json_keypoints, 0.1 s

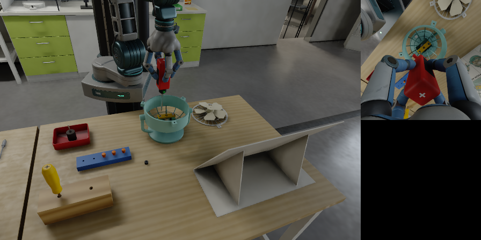R 323 309 286, 0 0 -100, 90 44 0, 35, tips 0 -28 156, 29 0 157, 0 26 157, -25 0 157. Base. Camera 1036 395 654, -78 -1 -62, -7 99 8
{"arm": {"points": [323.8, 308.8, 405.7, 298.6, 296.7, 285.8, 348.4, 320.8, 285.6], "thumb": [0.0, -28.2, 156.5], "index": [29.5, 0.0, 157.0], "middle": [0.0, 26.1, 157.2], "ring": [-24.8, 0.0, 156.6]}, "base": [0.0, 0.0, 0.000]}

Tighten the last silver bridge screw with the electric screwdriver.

{"arm": {"points": [311.2, 336.8, 422.6, 292.6, 327.9, 302.6, 329.2, 345.6, 302.5], "thumb": [0.0, -7.6, 146.8], "index": [-4.4, 1.0, 138.1], "middle": [2.0, -7.0, 138.1], "ring": [7.2, 1.0, 137.9]}}
